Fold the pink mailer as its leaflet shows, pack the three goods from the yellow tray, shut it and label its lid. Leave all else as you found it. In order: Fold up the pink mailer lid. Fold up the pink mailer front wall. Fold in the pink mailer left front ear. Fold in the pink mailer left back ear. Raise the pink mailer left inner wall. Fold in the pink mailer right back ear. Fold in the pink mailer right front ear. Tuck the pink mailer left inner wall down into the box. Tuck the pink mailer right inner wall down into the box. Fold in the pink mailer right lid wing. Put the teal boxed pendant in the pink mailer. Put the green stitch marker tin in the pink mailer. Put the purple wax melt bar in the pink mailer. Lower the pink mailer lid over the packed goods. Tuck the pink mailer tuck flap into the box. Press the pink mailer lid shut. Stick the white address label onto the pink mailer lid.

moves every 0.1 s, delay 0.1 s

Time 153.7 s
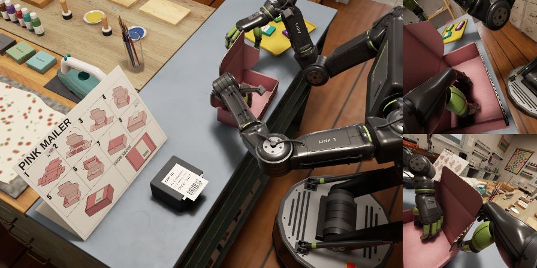C553 R536735521481592467404476489068t518507625i521590626m504589625r487590622l472591608e605757517 L539768482516598487469493405045t515483625i521423626m504423625r488423621l472420609e548714396

R497500518t498498500e503497518
R504501523t498497500e508499523
R512500528t498497500e511500526
R512500523500500500500e509500519
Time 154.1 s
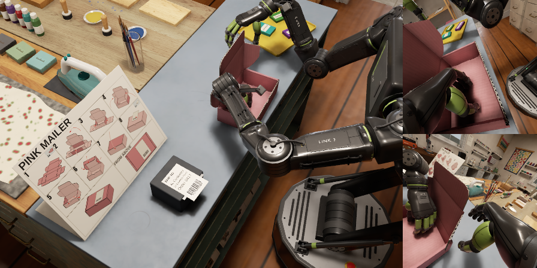C553 R538735531480592467404476489070t516505625i521590626m504589625r487590622l472591608e609756529 L539768482517598487469493405045t515483625i521423626m504423625r488423622l472420609e547714396

R507500513e505500510
R503500505e502500504 Lm500481504
R501500502e501500502
hold
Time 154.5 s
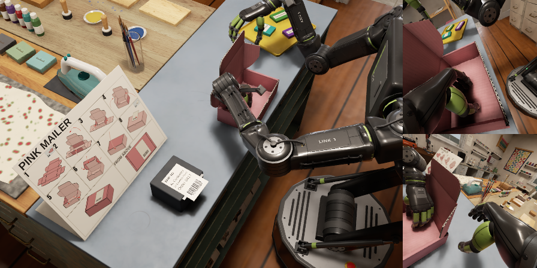C553 R540735534480592467404476489070t515505625i521590626m504589625r487590622l472591608e610756531 L539768482517598487469493405045t515483625i521423626m504423625r488423622l472420609e548715396

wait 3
R500500501
R501500502
hold
Lm500482504
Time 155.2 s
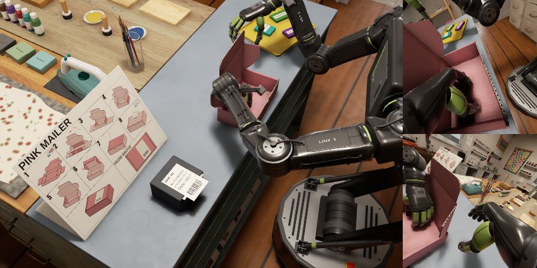C553 R540735535481592467404476489070t515504625i521590626m504589625r487590622l472591608e610757532 L539768482517598487469493405045t515483625i521423626m504423625r488423622l472420609e547715396

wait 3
R499499500500499501500
R498497498501497502500
R498496496502495503500
R497495494502494505500e502499504
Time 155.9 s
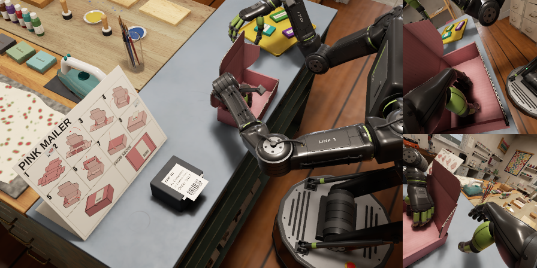C553 R540734534480592467405474486070t515504625i521590626m504589625r487590622l472591608e610756532 L539768482517598487469493405045t515483625i521423626m504423625r488423622l472420609e548715396

R496494493502492507500e504500506
R496492491503490509500e503499506
R495491489503489510500e502499506
R495489487503487511500e502498507 Lm501482504r498496501
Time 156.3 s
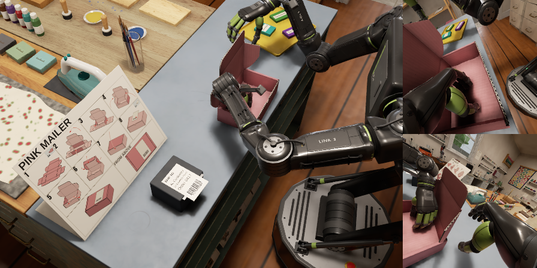C553 R537730530472591468412463470070t515504625i521590626m504589625r487590622l472591608e611756534 L539768482517598487469493405045t515483625i521423626m504423625r488423621l472420609e548714396

R495488485502486512500e503498508
R496487483502485514500e504498509
R497486482502484515500e505498510
R498484481501484516500e505498510
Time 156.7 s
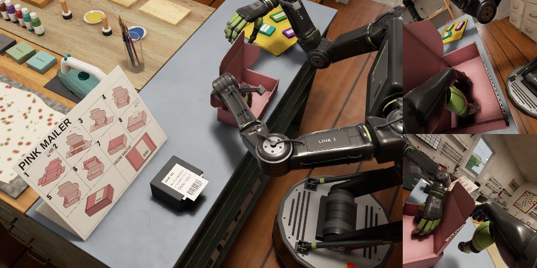C553 R535725523463586465428450452070t515504625i521590626m504589625r487590622l472591608e612755537 L539768482517598487469493405045t515483625i521423626m504423625r487423621l472420609e548714396

R499483480499484518500e505498510
R500483479498484518500e506498511 Lm500482504
R501481479497485518500e506497512 Lr499497501
R502479480495486519500r500496500l500497501e506496512
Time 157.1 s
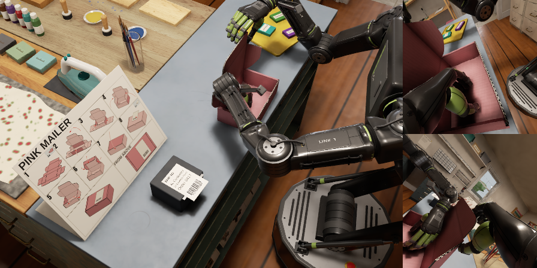C553 R534716513450573453460433438075t511500624i521590626m504589625r487590622l472591608e615753544 L539768482516598488469493405045t515483625i521423626m504423625r487423621l473420609e548714396

R503479481493487518500t504509501i500498500m500498500r501500500l501500500e507496512
R503478484491489518500t504512501i500496500m500497500l500501500e508496513
R503477487488492517500m500498500r500502500e508496513 Lm501481504r500496501
R501477492487495515500t505500501i500501500m500502500e509495513
